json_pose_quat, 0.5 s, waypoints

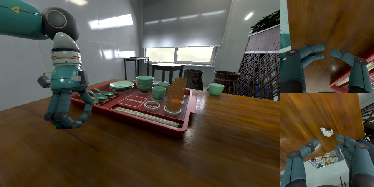R 465 -677 829, -1 -2 -100, 59 -81 1, 48, tips 0 -33 145, 12 32 147, -12 32 147. L 418 157 784, -22 -9 -97, 97 -15 -20, 13, tips 0 16 129, 12 -14 131, -12 -14 131. Base. Head 0 21. Camera 190 0 956, 94 0 -35, 0 -100 0
{"right": {"position": [0.465, -0.677, 0.829], "rotation": [0.006, 0.951, 0.310, -0.007], "gripper": 0.048, "thumb": [0.000, -0.033, 0.145], "index": [0.012, 0.032, 0.147], "middle": [-0.012, 0.032, 0.147]}, "left": {"position": [0.418, 0.157, 0.784], "rotation": [0.037, -0.751, -0.650, 0.113], "gripper": 0.013, "thumb": [0.000, 0.016, 0.129], "index": [0.012, -0.014, 0.131], "middle": [-0.012, -0.014, 0.131]}, "base": [0.000, 0.000, 0.000], "head": [-0.002, 0.359]}

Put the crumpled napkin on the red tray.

{"right": {"position": [0.467, -0.675, 0.820], "rotation": [0.003, 0.873, 0.487, -0.006], "gripper": 0.055, "thumb": [0.000, -0.037, 0.145], "index": [0.012, 0.036, 0.147], "middle": [-0.012, 0.036, 0.147]}, "left": {"gripper": 0.012, "index": [0.012, -0.014, 0.130]}, "head": [-0.003, 0.359]}
